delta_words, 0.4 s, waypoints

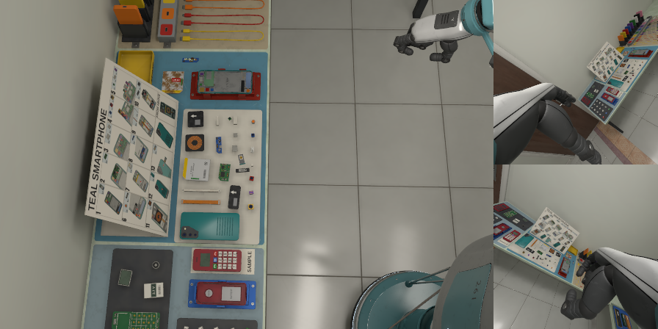R 310 940 534, 0 100 0, -96 0 27, 18, tips 17 24 106, 17 70 108, 6 44 75. L 254 813 -97, 0 100 0, 96 0 -28, 96, tips 15 12 123, 21 -106 124, 4 -106 125. Base. Camera 2296, -3 95 32, 100 4 0

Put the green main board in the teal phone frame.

R left 21 down 143 away 30 tipnear 1 ccw 3 tipright 5 close 1t500499500i500500500m500500500 L right 0
